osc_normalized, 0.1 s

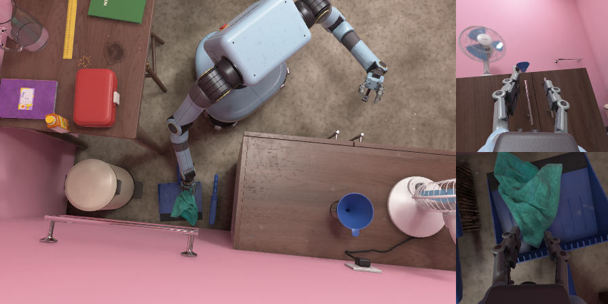R 307 -605 55, 22 -30 -93, -75 -66 3, 46. L 533 217 716, 25 -76 60, -87 -45 -20, 48. Camera 497 -476 2055, -11 9 -99, 64 77 0

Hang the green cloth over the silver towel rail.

[-0.003, -0.002, -0.040, 0.000, 0.000, 0.000, 0.11, 0.000, 0.000, 0.000, 0.000, 0.000, 0.000, 0.09]
